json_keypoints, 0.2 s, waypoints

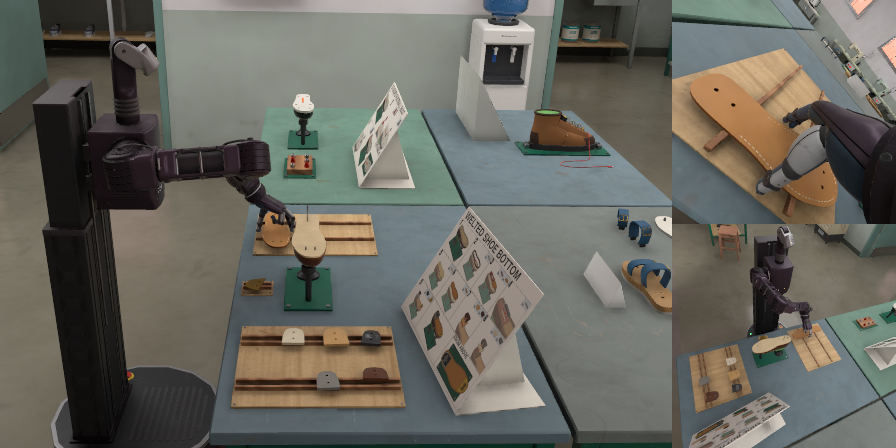R 421 118 16, 1 0 -100, 100 10 1, 81, tips 12 -8 104, 20 88 105, 6 89 105, -8 34 55, -18 33 50. Base. Camera 518 -1949 970, 4 91 -41, 100 -3 2
{"arm": {"points": [419.4, 118.7, 136.3, 371.1, 113.7, 15.6, 471.2, 123.3, 17.0], "thumb": [12.5, -8.5, 103.7], "index": [20.2, 88.4, 104.5], "middle": [5.7, 88.8, 105.3], "ring": [-8.4, 34.3, 55.3], "little": [-18.2, 33.0, 50.3]}, "base": [0.0, 0.0, 0.000]}

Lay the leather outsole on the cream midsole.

{"arm": {"points": [419.5, 118.7, 136.3, 375.6, 114.2, 15.7, 466.8, 122.9, 17.0], "thumb": [12.4, -1.2, 104.3], "index": [20.2, 81.4, 105.5], "middle": [5.7, 83.8, 105.3], "ring": [-8.4, 34.7, 55.0], "little": [-18.0, 33.0, 50.4]}, "base": [0.0, -0.1, 0.000]}
